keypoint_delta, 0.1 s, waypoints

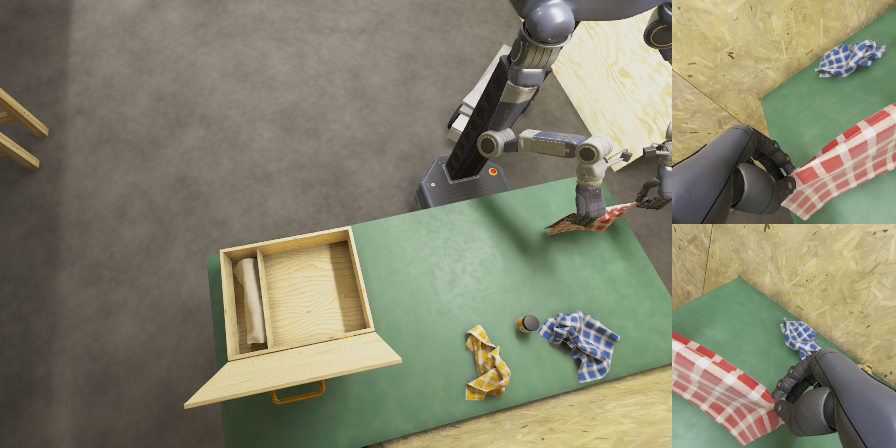R 754 1030 461, 9 100 1, 24 -1 -97, 0, tips 15 47 122, 23 57 125, 4 55 125, -12 50 122, -27 52 109. L 966 1034 514, -8 100 -3, -25 0 97, 0, tips 17 -44 122, 22 -59 125, 4 -58 125, -13 -54 122, -28 -55 109. Base. Camera 2060, 0 92 39, 100 0 0

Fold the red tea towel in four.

R500471503500501496500501496t505526486i497481492m500491496r500501500l500500500 L501469499500500500499500500t503472485i498519492m501509496r500500499l500499500 B500500500
